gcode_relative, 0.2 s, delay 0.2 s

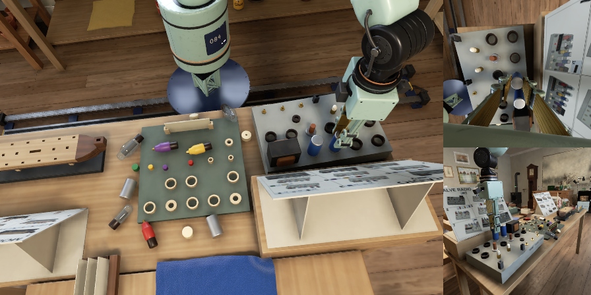R 845 -153 142, -1 -1 -100, 67 -75 0, 33. Base. Camera 963 -644 880, -39 27 -88, 68 73 -8

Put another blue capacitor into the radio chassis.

G91 G1 X0.0 Y0.0 Z0.0 A0.0 B0.0 C-17.4 S0.0
